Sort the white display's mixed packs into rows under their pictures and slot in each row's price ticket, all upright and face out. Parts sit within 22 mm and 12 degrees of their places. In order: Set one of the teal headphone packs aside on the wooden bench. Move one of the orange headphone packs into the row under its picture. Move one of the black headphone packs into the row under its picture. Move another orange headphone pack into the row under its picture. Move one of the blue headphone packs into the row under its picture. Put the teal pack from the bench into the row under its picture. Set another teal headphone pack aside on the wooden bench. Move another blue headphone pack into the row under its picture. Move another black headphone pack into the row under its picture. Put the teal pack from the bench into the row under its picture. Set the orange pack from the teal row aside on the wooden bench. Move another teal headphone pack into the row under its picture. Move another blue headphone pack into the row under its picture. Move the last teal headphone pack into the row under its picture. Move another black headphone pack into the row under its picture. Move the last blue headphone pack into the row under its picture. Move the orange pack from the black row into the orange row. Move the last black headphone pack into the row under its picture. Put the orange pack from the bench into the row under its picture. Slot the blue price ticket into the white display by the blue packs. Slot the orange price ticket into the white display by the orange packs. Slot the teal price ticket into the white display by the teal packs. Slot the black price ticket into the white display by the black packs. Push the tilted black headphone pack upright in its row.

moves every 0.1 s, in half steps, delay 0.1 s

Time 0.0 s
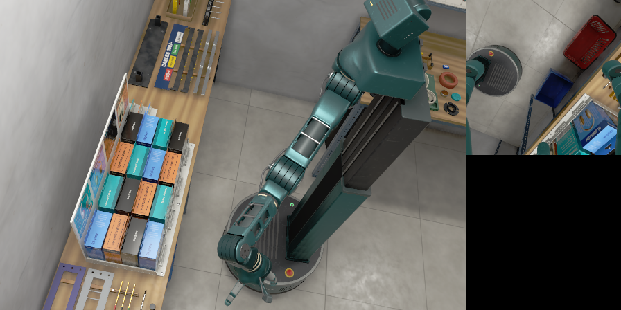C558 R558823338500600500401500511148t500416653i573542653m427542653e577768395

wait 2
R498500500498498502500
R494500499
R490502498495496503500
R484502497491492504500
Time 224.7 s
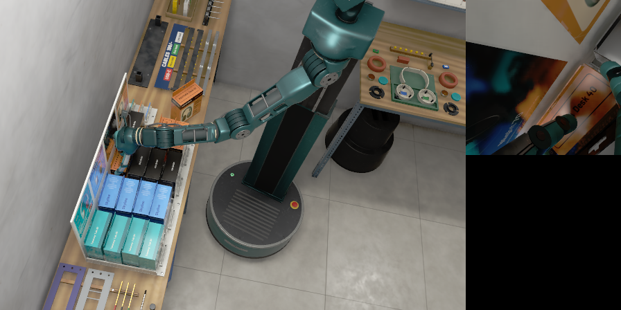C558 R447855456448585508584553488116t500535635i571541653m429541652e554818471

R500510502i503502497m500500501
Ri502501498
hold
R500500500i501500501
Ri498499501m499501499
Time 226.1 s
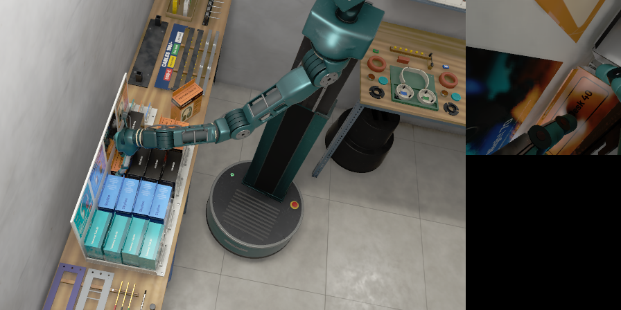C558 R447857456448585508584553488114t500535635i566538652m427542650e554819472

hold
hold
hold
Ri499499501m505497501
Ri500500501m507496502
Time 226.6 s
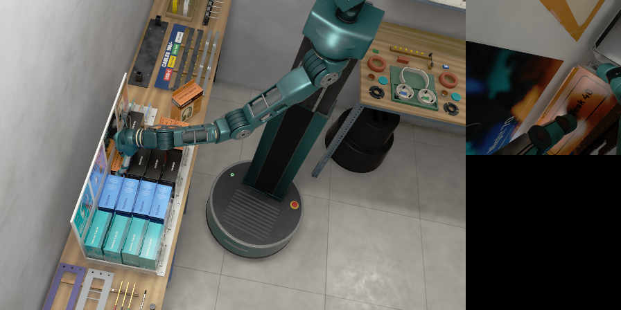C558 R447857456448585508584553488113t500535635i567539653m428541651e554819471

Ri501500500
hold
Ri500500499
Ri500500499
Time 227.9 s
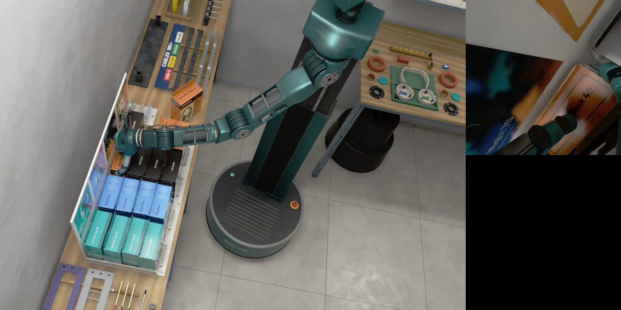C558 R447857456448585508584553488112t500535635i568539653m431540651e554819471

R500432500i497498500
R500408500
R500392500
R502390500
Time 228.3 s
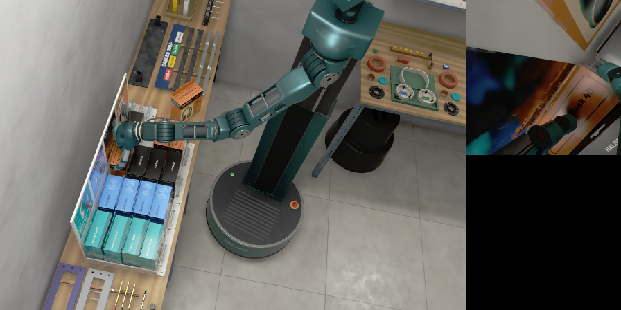C558 R446844456447585508584553488113t500535635i568539652m430540651e553817471

R502394498
R502400498
R502402500
R502406500
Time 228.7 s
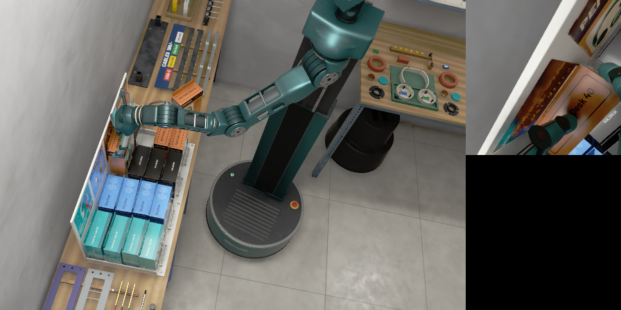C558 R447822456447585508584553488113t500535635i569540652m431540652e548811469

R504426500
R504446500
R502472500
hold
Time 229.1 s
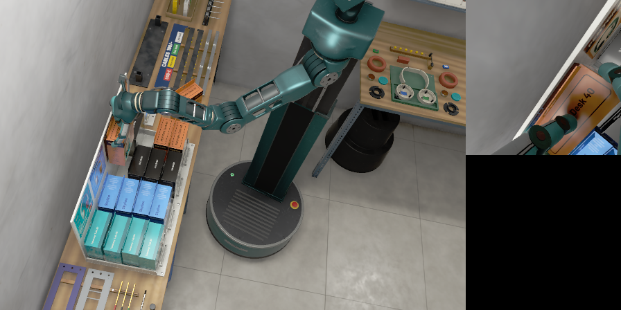C558 R447806456448585508584553488113t500535635i569540652m431540652e543805468

hold
hold
R509498513
R519498528
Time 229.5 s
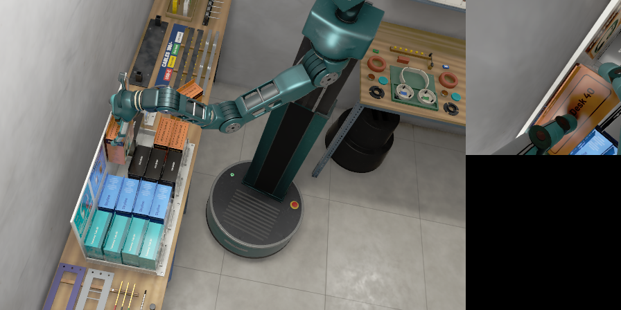C558 R447805456448585508584553488113t500535635i569540652m431540652e543804467

R530498548
R540500565
R547498576498500500500
R550496584496500500500
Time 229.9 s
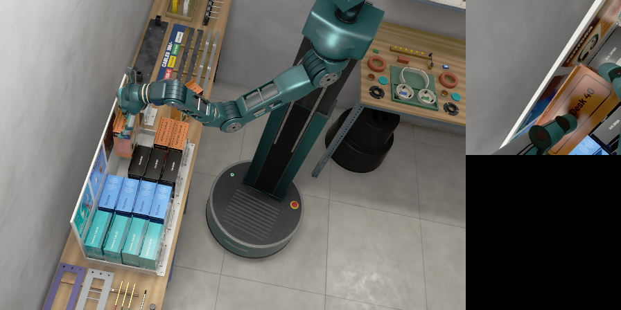C558 R453805465447585508584553488113t500535635i569540652m431540652e545810472

R548494588488500501500
R544492588482500502500
R540494585482500502500
R535498575484500499500
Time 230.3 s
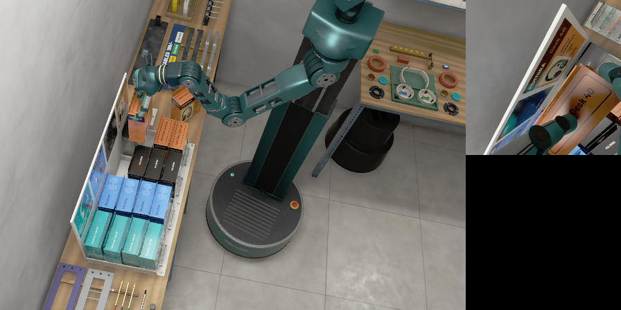C558 R461804481446584503583554485113t500535635i569540652m431540652e549817484

R525510552490500499500
R514518527
R507514507
hold
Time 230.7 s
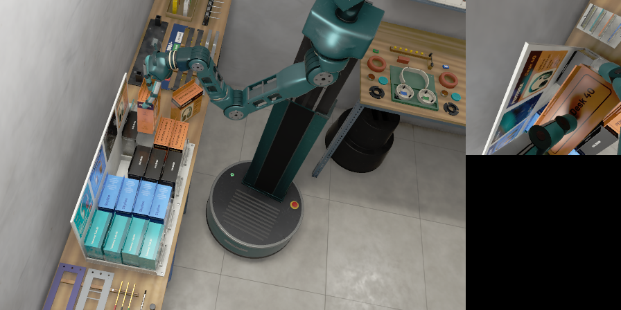C558 R468806494446584495583552480113t500535635i569540652m431540652e552821493

R500500500
hold
R500502502498502500500
R500512498500502500500
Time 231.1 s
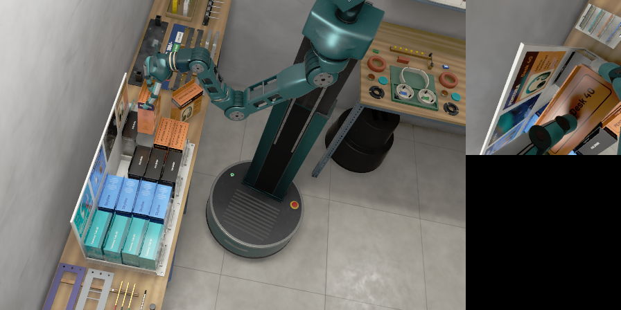C558 R468807494446584495583552480113t500535635i569540652m431540652e553821493

R497528494504502500500
R497548492506502499500
R499560488506502499500
R500570480512500497500
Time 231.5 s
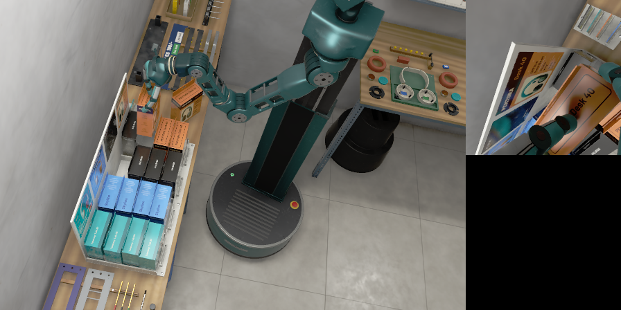C558 R467813494446584497583553480113t500535635i569540652m431540652e556824492

R500576474516500497500
R500586474516500499500
R500594480512500499500
R503598488
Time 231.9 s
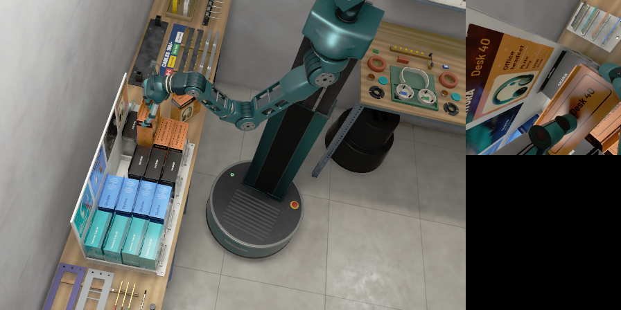C558 R467827490447585505583553484113t500535635i569540652m431540652e565830488

R502596496502500500500
R502584502
R500566500
R500546500
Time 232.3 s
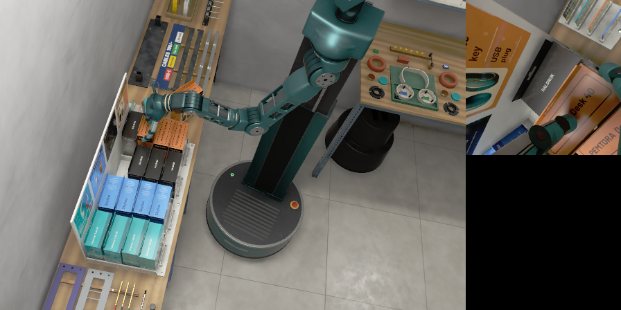C558 R467849488448585508584553486113t500535635i569540652m431540652e573835488

R502532500
R502516500
hold
hold
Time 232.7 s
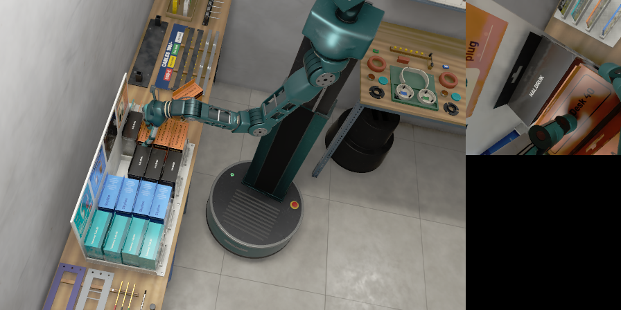C558 R467857488447585508583553486112t500535635i569540652m431540652e575836488

Ri501501501m499501501
Ri500500501m500500501
hold
R500502500i500500501m500500501
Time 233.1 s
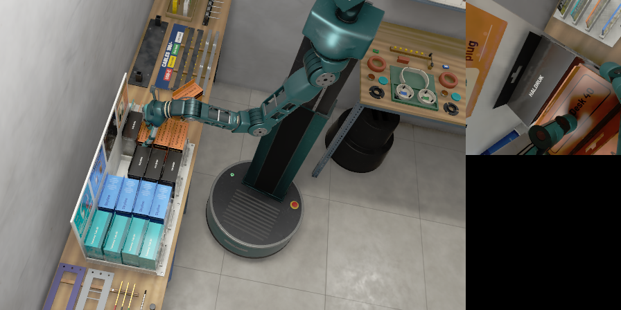C558 R467857488448585508584553486114t500535635i570540653m430541652e575836488

R500500500i501500500
hold
Rm500500499
Ri500500499m497502498
Ri501500499m497502497
R502500500
Ri500500499m499501498
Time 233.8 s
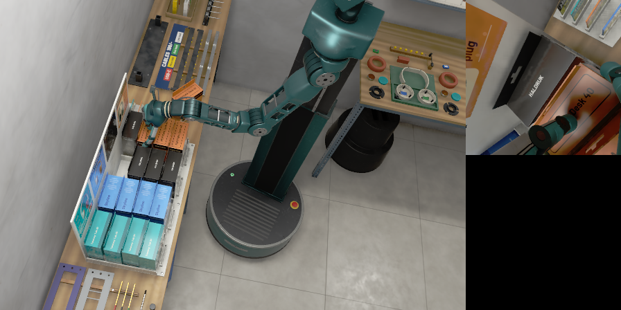C558 R467857488448585508584553486116t500535635i570541652m428542651e575836488

Ri499500500m501500500
R500498500m503499501
R500482500m502499502
R498460500
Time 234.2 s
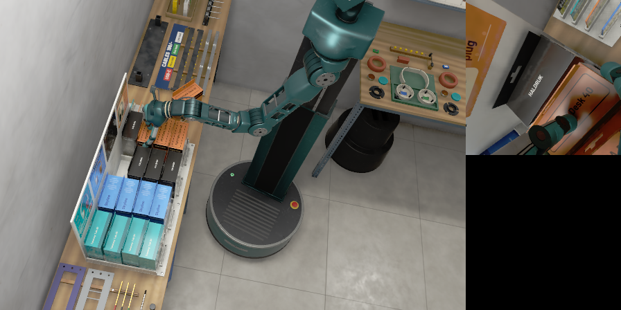C558 R468857488448585508584553486116t500535635i570541652m429541651e576836488

R494432501m500500501
R488418503i501500501
R466434507i500500501
R445464511i500500501
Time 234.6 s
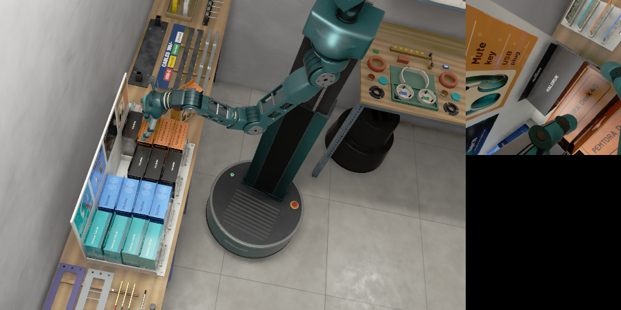C558 R466842489447585508583553486116t500535635i571541652m429541652e571833487

R437492514i500500501m500500501
R441510513i501500500
R461530508
R480546504
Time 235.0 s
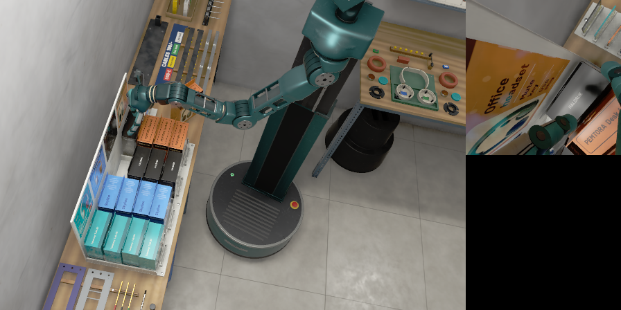C558 R453842491448585508584553486116t500535635i571541653m429541653e560827488

R496556500
R500554500
R502546498500498500500
R500538500
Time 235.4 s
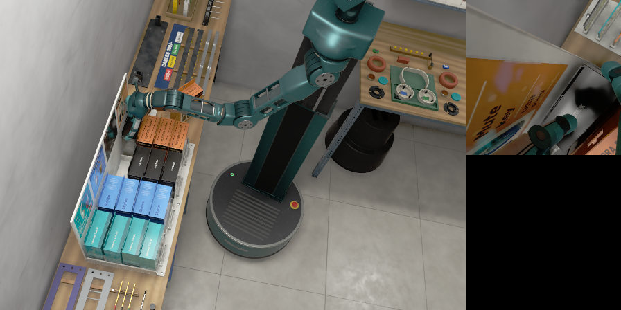C558 R452853491448585508584553486116t500535635i571541653m429541653e561827488

R500522500
hold
hold
hold
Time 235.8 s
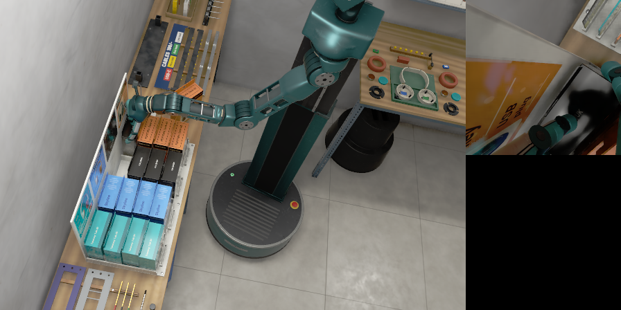C558 R452857491448585508584553487116t500535635i571541653m429541653e562828489

R500500500i499499500m500500499
hold
Rm501500499
Ri499499500m502499500
Ri498499500m503498500
Rm504498501
Rm505497501
Ri498499500m507496502
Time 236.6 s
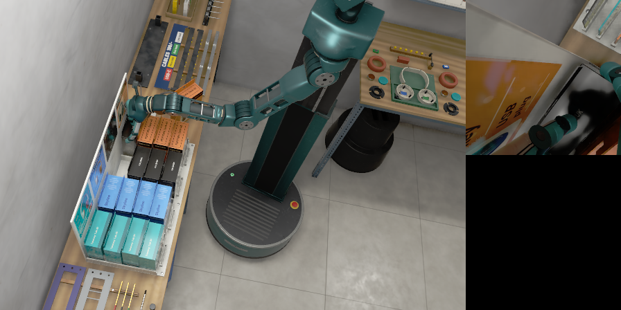C558 R452857491448585508584553487114t500535635i570541652m430540652e562828489

Rm508496502
Ri497498500m509495502
Ri495497501m509495502
Ri493496502m509495502
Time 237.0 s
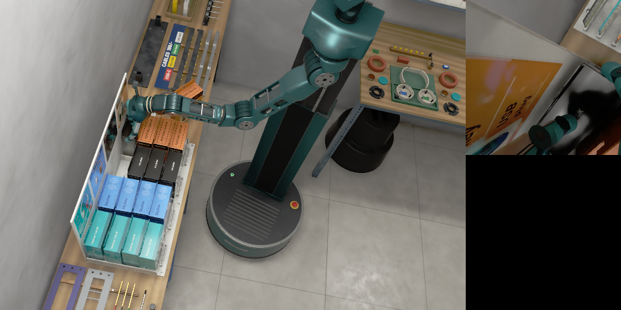C558 R452857491448585508584553487113t500535635i571541651m433539652e562828489

hold
hold
R502498502
hold
R500498502
R500498502
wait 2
R502482502
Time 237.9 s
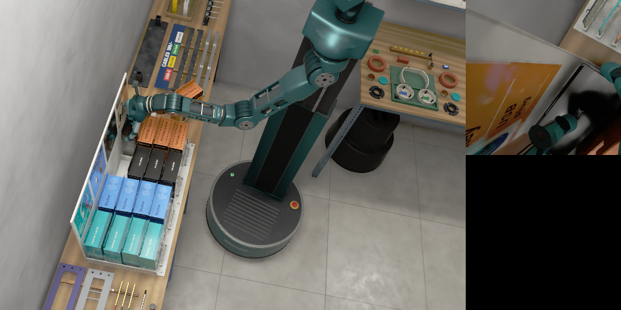C558 R452857491448585507584553487112t500535635i570540651m434538652e562828489

R502460502
R500432500
R500412500
R502396502500500500500
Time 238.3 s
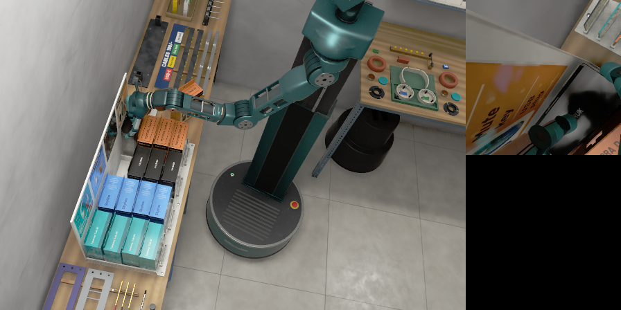C558 R452849492448585507584553487112t500535635i570540651m434538652e561827489

R502394504498500500500i495497502m500500501
R504400518488500501500i492495502
R507406532480500502500i491495503
R507408534480500502500i491495503m504498501
